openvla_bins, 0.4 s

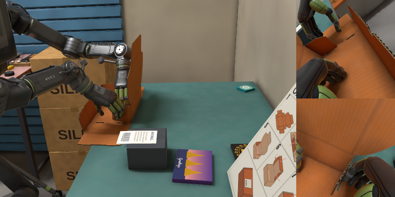R -141 53 1130, 10 77 63, 99 -1 -15, 48, tips 15 15 124, 21 78 125, 4 78 126, -13 79 122, -28 81 109. L -114 17 1301, 6 93 36, 4 -36 93, 85, tips 15 3 124, 21 -96 126, 4 -97 125, -12 -96 122, -27 -96 107. Base. Camera 1297, -5 -93 -38

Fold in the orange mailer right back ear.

148 126 159 108 133 122 126 128 128 128 129 128 129 128 128 128 128 128 128 128 128 128 128 128 128 128 128 128 184 128 127 129 128 128 128 128 128 128 128 128 128 128 128 128 128 128 128
